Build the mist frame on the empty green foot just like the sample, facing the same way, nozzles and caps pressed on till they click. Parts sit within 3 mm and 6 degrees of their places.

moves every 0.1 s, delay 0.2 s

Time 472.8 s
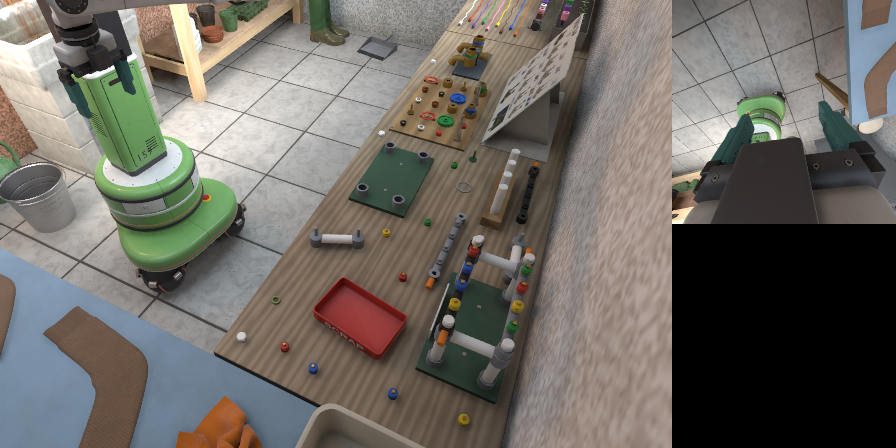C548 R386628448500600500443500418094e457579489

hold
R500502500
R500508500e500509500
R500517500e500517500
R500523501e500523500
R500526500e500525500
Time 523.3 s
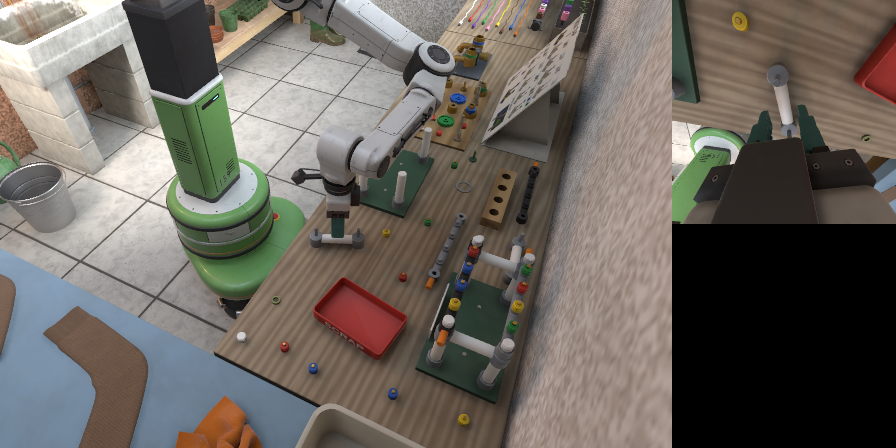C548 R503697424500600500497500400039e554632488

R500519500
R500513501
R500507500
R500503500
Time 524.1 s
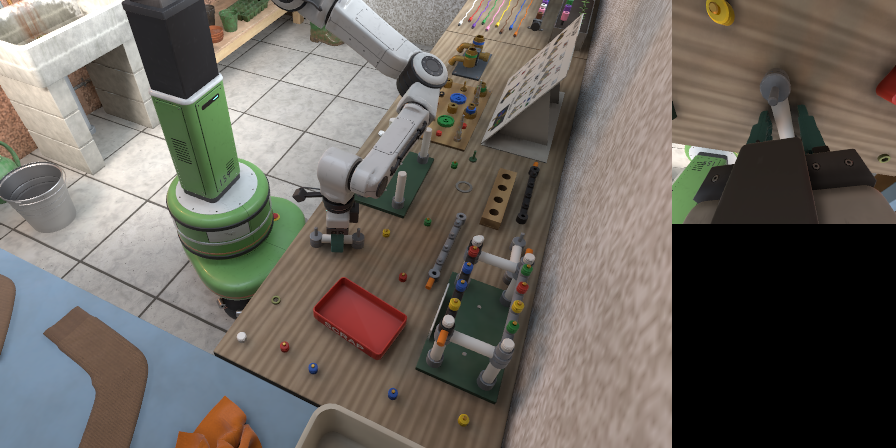C548 R503709424500600500497500400039e551638489

hold
R500500500
hold
R500500500500500500494
hold
R500499500500500500494
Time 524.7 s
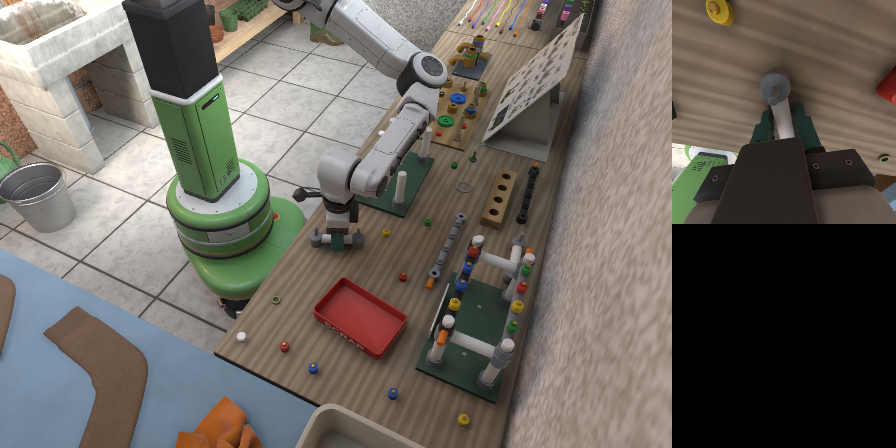C548 R503709424500600500497500400028e551638489

hold
R500500501500500500494
hold
R500500500500500500494
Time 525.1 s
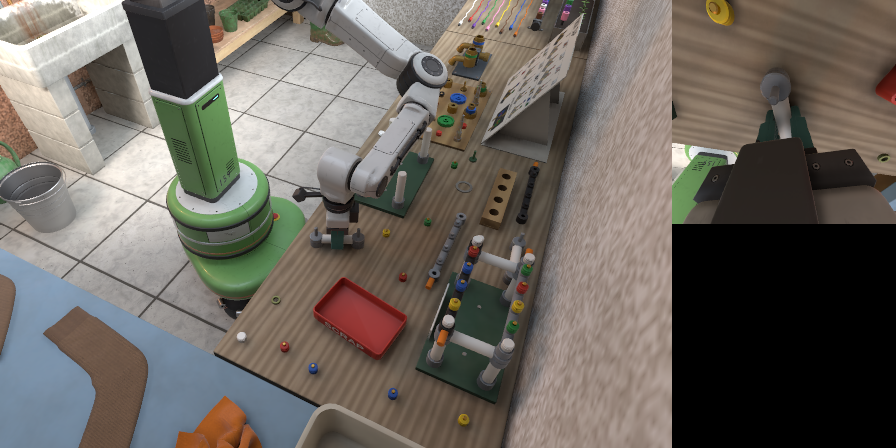C548 R503709424500600500497500400020e551638489

hold
R500497500
R500492500
R502483503500501500500
R505474507500503500500e511484504
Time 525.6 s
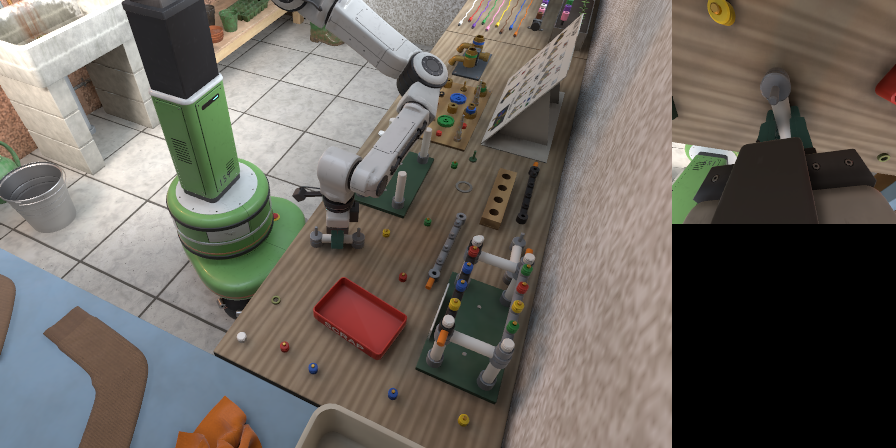C548 R503708424500600500497500400020e551638490

R512468513500506500500e517478512
R519466521500510500500
R524466526500512500500
R526466527500513500500
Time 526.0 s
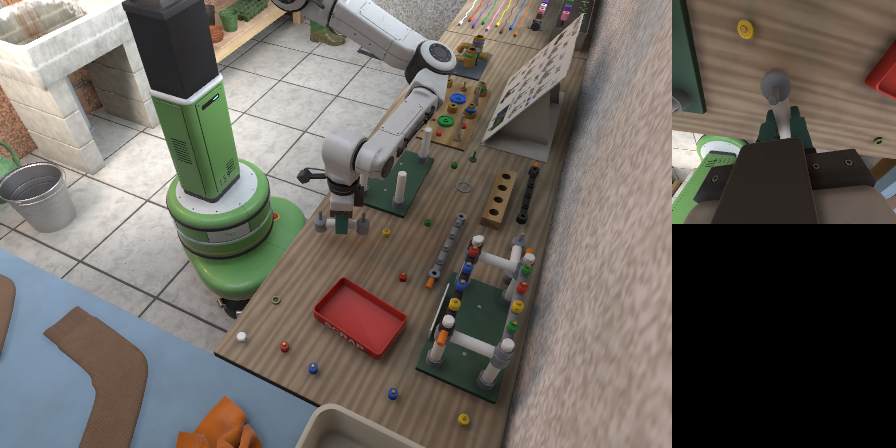C548 R506697428500600500490500400020e556632492

R525466527501513500500
R525466527501513500500e516472532
R524468526501512500500
R521472523501510500500
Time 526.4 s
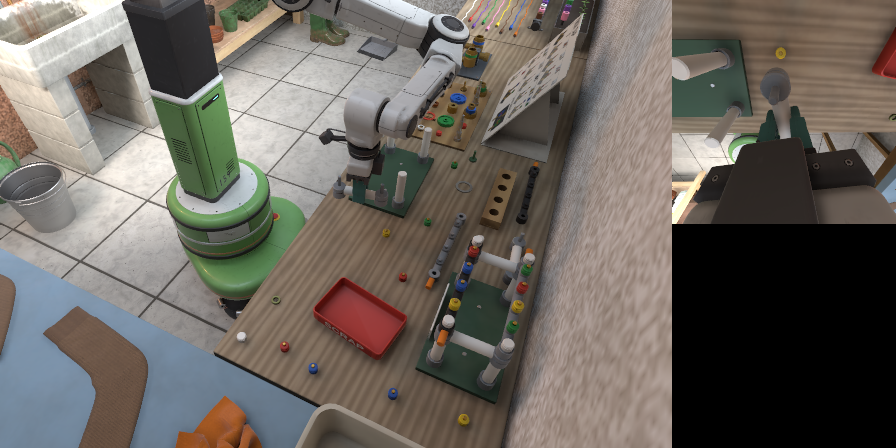C548 R517683440500600500472500404020e564622506

R516479518500508500500
R510486511500506500500
R506492506
hold
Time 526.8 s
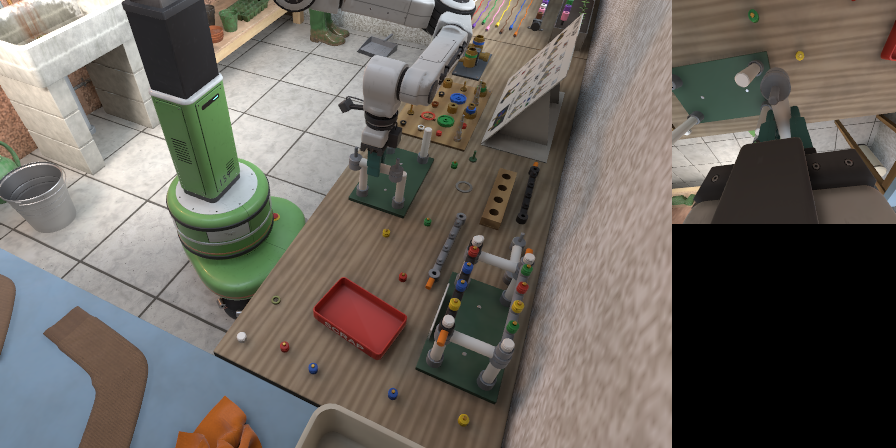C548 R525672449500600500458500409020e568613518

hold
R500499500
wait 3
R500500500500501500500
hold
R500500500500500500500
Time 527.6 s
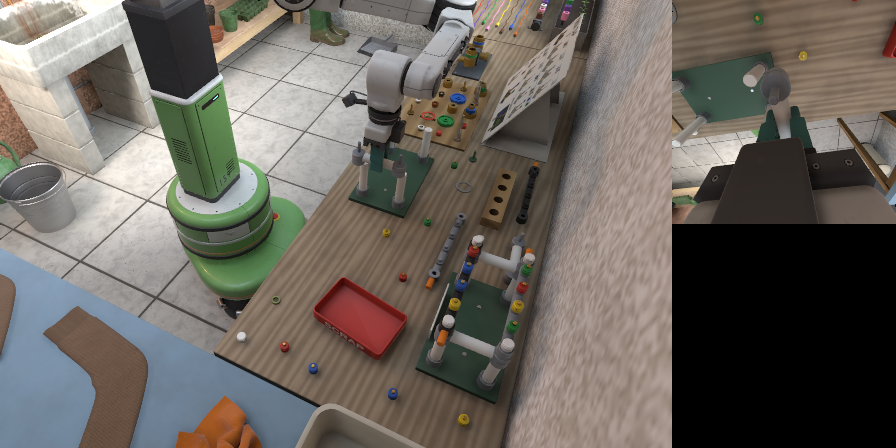C548 R526670450500600500457500410020e569612520

hold
hold
R502501506
R505502513
R509505520e501499524
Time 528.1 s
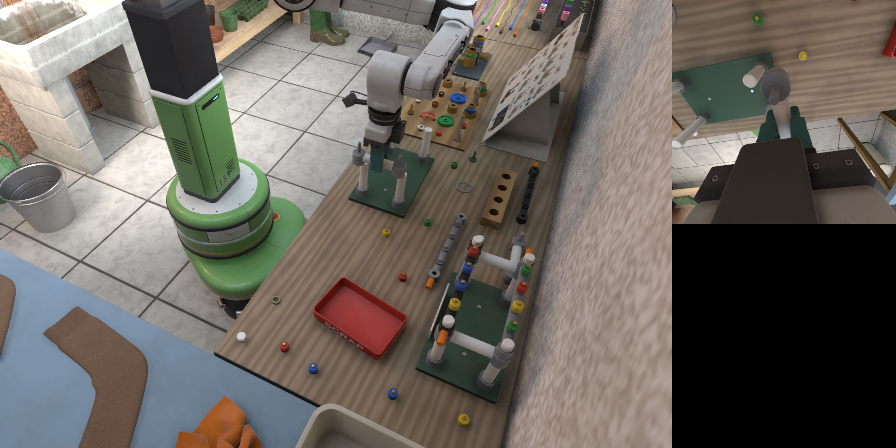C548 R527671450500600501457501410020e569612521

R511508524e500500529
R508511519501501500500e500502523
R504513510
R501511503
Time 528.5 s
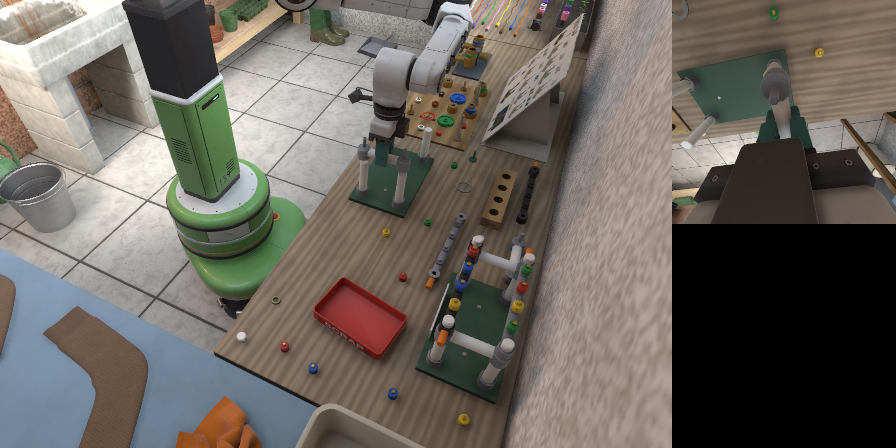C548 R530673458500600500457500410020e569612530

R500508501
R500508500
R500508500
hold
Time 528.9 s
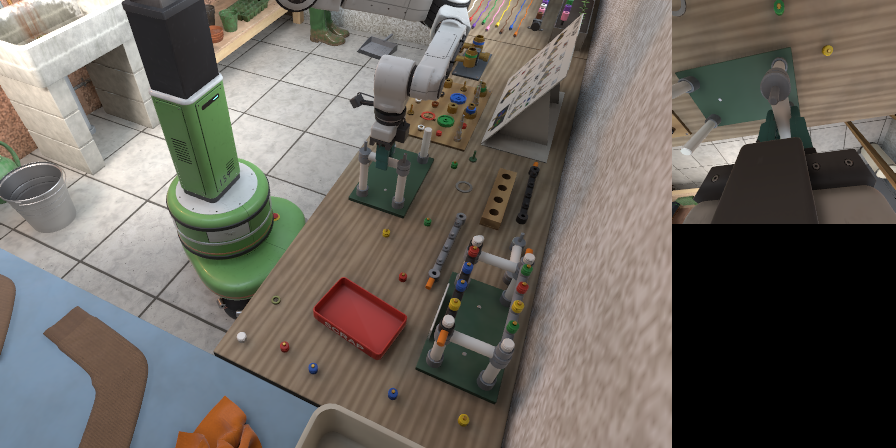C548 R531678460500600501456501410020e568614532

R500501500
hold
hold
R499503500
R499506500
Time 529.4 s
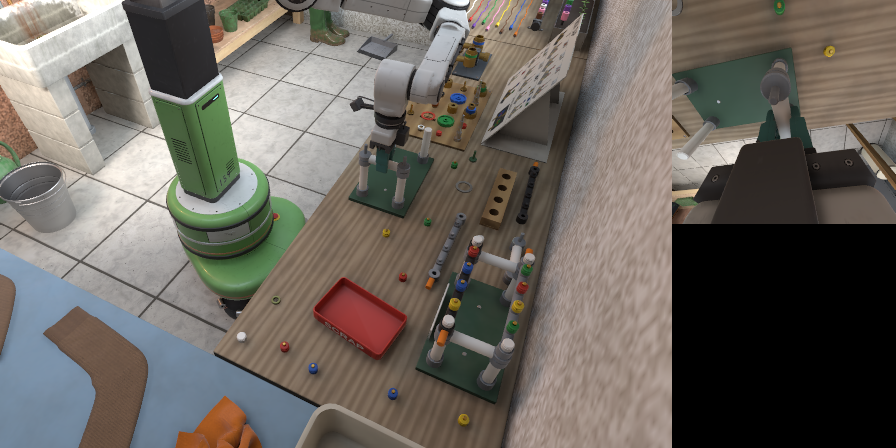C548 R531680460500600501456501410020e568616533

R500508499
R500507500
R500504500
hold
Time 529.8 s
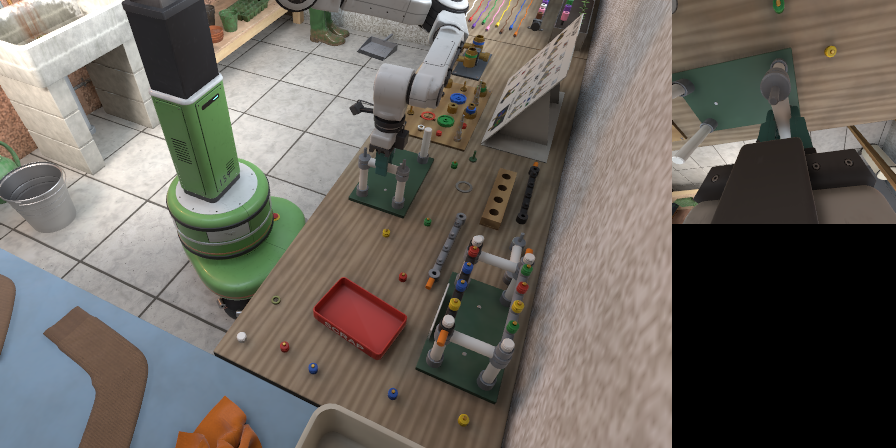C548 R531683460500600501456501410020e568617532

hold
R500501500500500500519
hold
hold
hold
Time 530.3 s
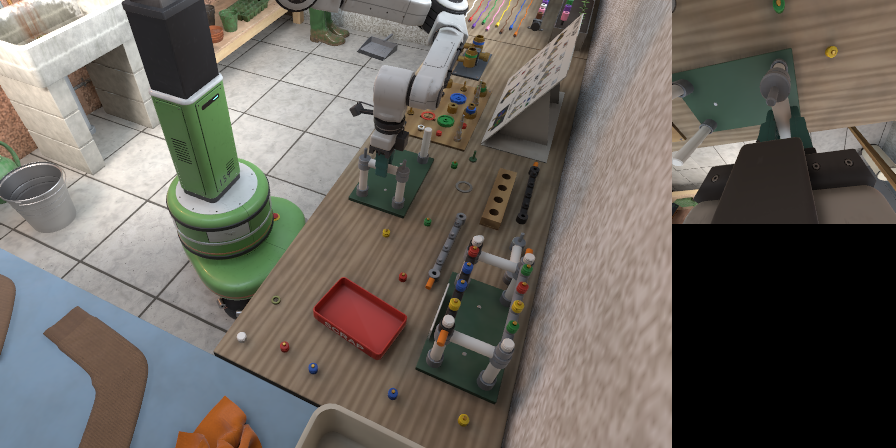C548 R531683460500600501456501410022e568618532

hold
hold
R499498500
R499493500
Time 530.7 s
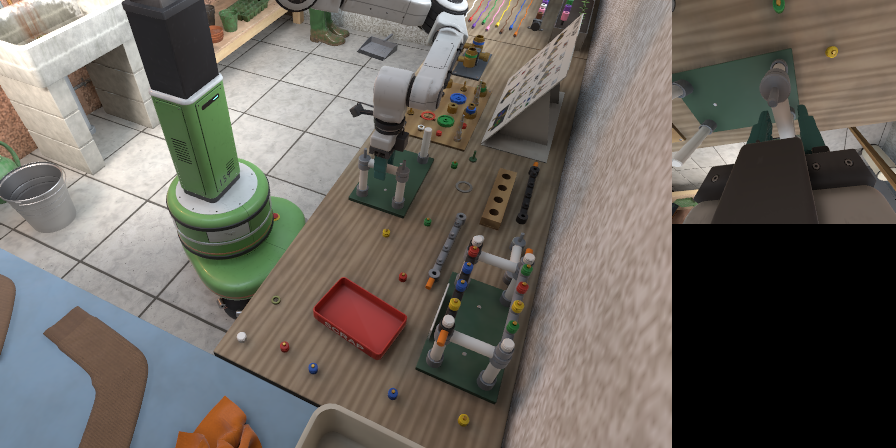C548 R531684460500600501456501410039e567618532

R500486500
R502473499500501500500
R505464497500503500500e505475498
R514463491500508499500
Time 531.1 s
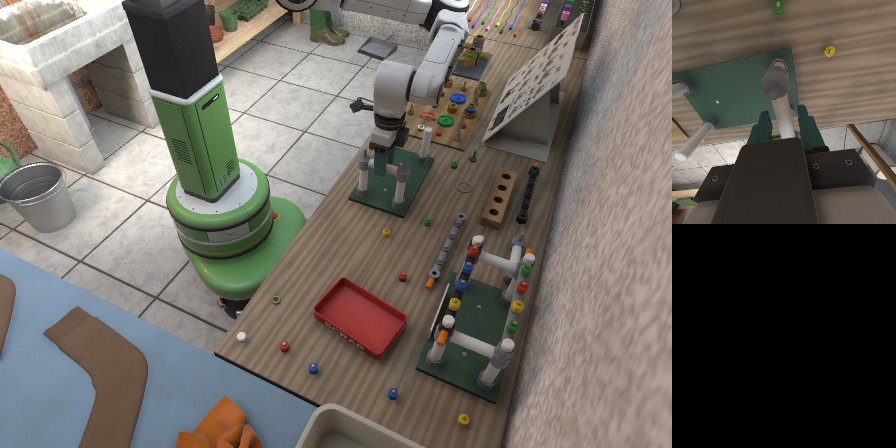C548 R531679460500600501456501410039e568616532

R523470484500514498500
R529484480501517498500
R531497479501518498500
R531506479501519497500
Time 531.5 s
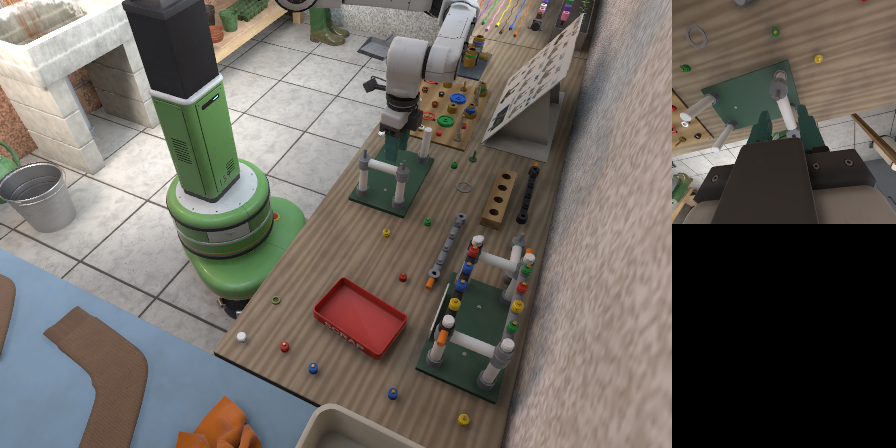C548 R538665455502600501443502418039e570606530

R531509479501519497500e500496486
R531510479500519497500e500496488
R531510479500518497500
R531511479500518497500
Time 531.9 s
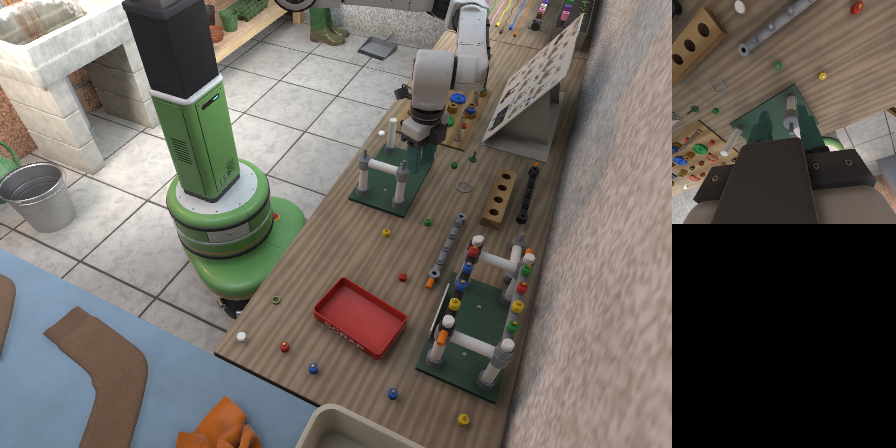C548 R553668445506600502421506439039e570604523

R531511479501519497500
R531510479501519497500
R531510478500519497500e498500484
R531510479500519497500e498499485
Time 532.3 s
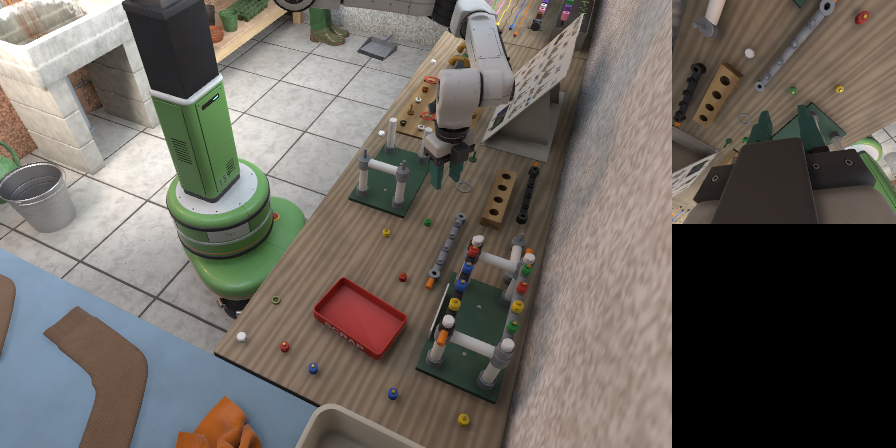C548 R565673437510599501409510460039e569605519

R531510479500519497500
R531510478500519497500
R531510478500519497500
R530510478500519497500
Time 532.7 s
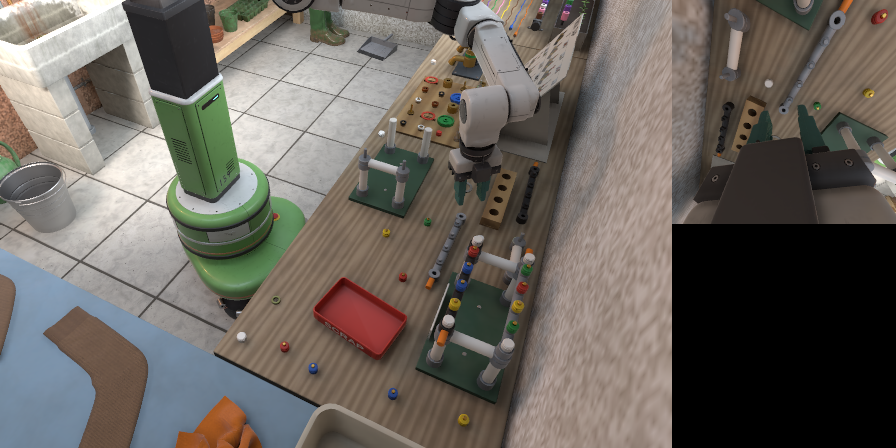C548 R580678427514599498401514490039e568606509

R530510479501518497500
R531510478501518496500e492503475
R530511478500519496500
R527515480500517497500
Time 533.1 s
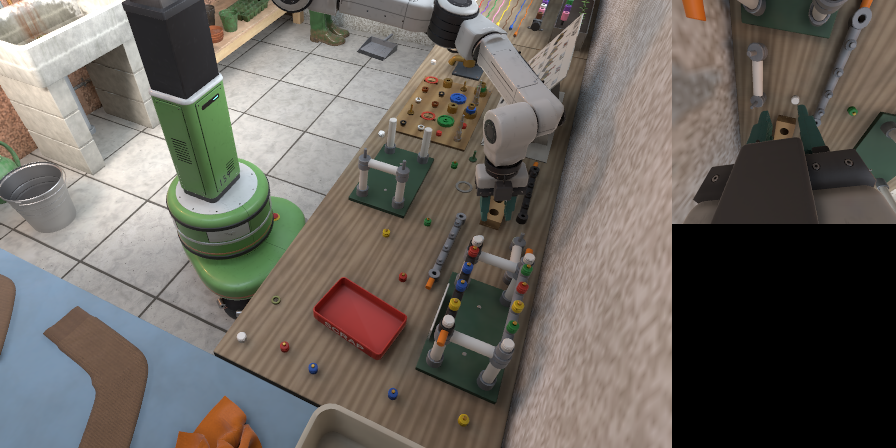C548 R591681419516599496402517514039e566609502

R523520483500515498500
R515519489500509498500
R506514496499504499500
R501507499
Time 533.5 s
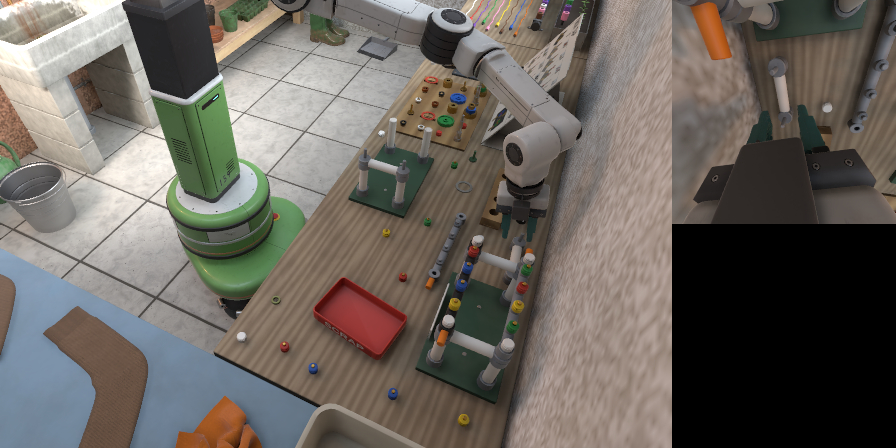C548 R603689411519598493409520537039e561613491

R500503500
R499501499
hold
R500500500
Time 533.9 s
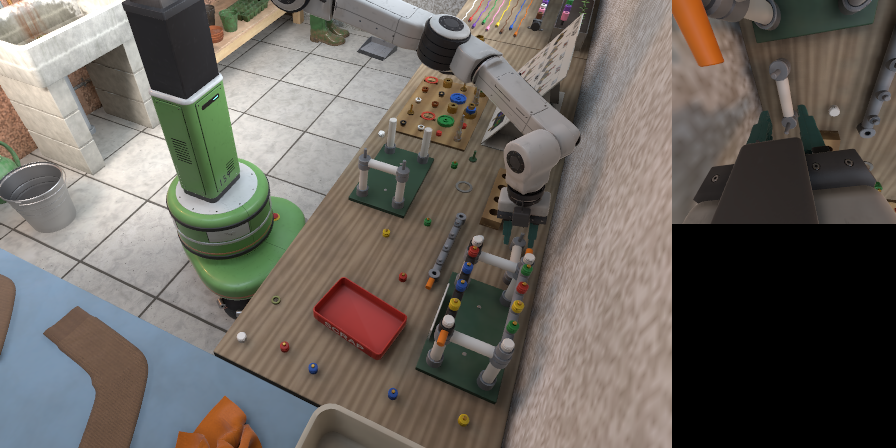C548 R603692411519598492410521538039e560615489

hold
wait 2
R500505500
R500511499
R501518498
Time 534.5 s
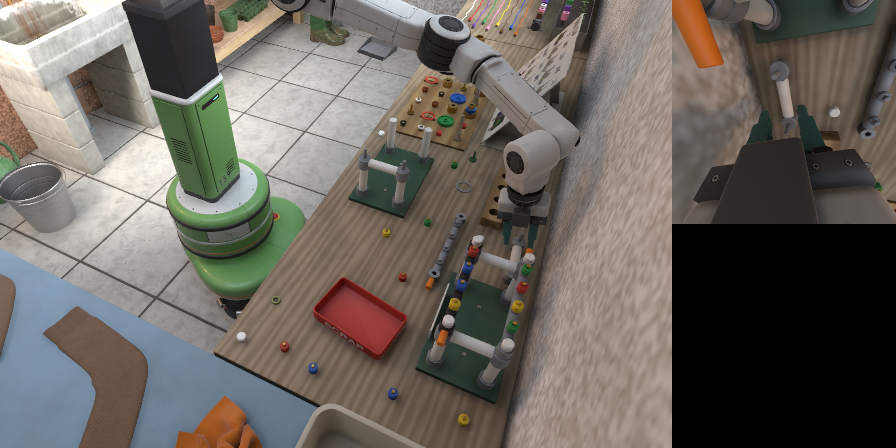C548 R603692410519598492410521538039e560616489

R503522498
R504524498
R505522498
R503518498
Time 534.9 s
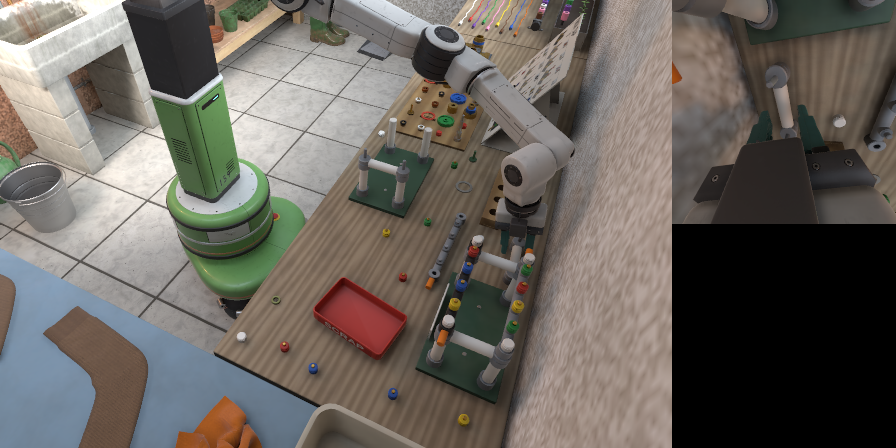C548 R604700410519598492410521538039e557620486

R502513499
R502507500
R501502500
hold
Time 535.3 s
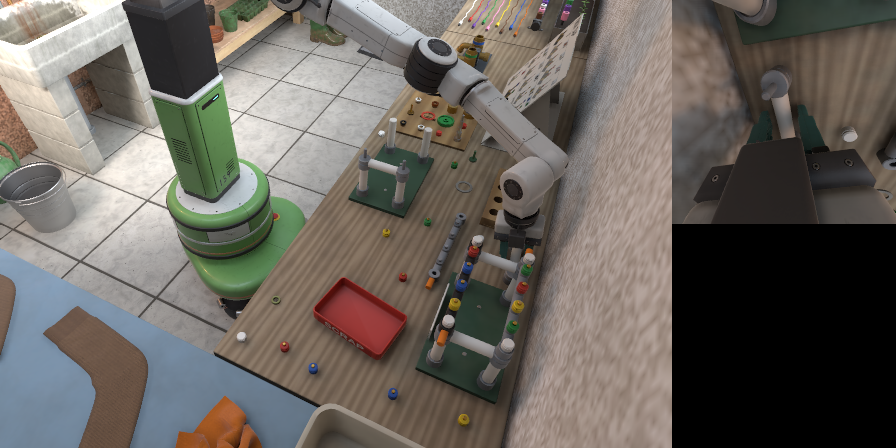C548 R606708409519598492410521538039e552625480

hold
hold
R500499500500500500494
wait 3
R500500500500500500494
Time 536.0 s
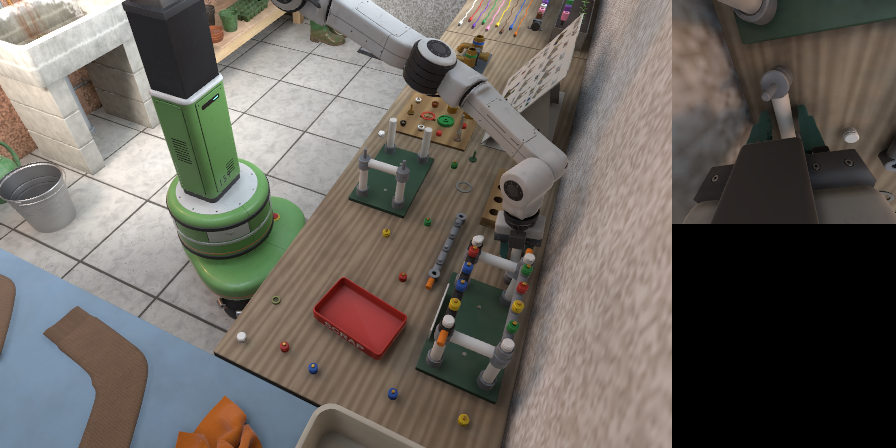C548 R606708409519598492410521538039e552625480

hold
R499500500500500500494
hold
R500499500500500500494
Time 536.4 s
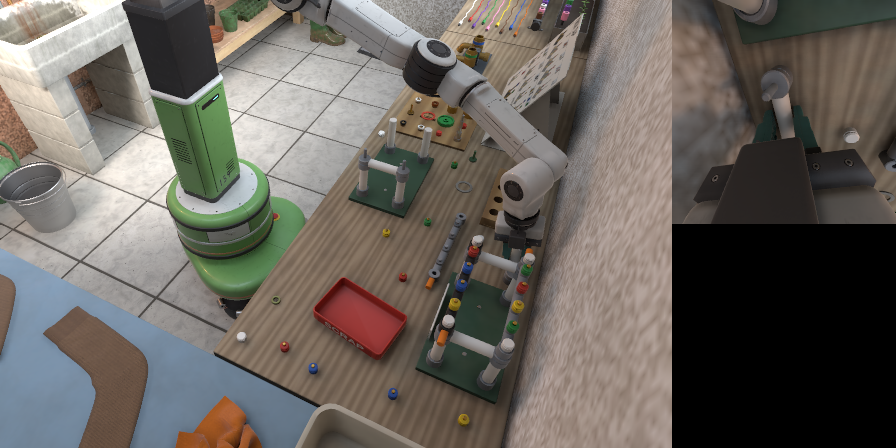C548 R606708409519598492410521538027e552625480

hold
hold
hold
R500496500500500500494
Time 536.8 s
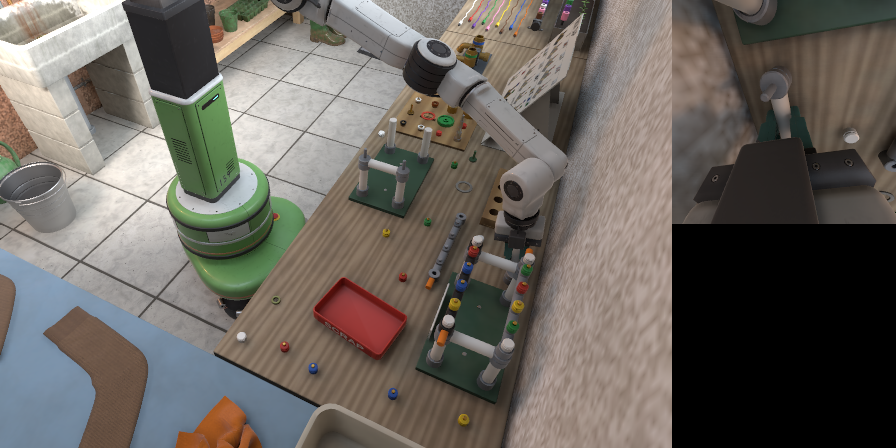C548 R606708409519598492410521538020e552625480

R500490501
R498480504500498500500e512486513
R493469510500495500500
R486467519501490500500
R480475530501485501500
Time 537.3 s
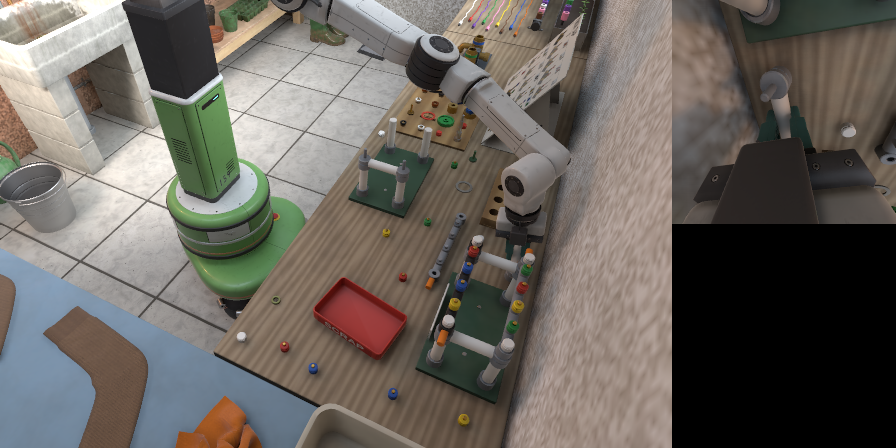C548 R606703410519598492410521537019e555622483

R476483536500482501500
R474487538500481500500e516486540
R473489538501480501500
R474489538501480501500
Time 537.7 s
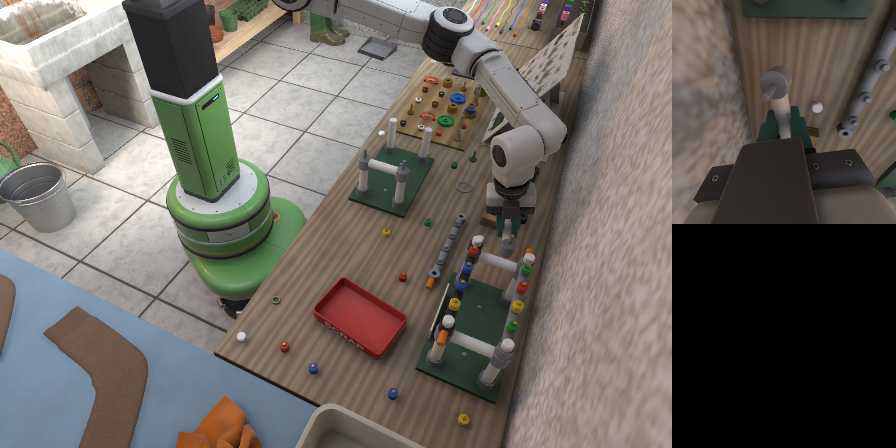C548 R597692423521598496404521515019e566613504

R474489538500481501500
R474489537500481500500
R474489537500480500500e504490529
R474489537501480501500
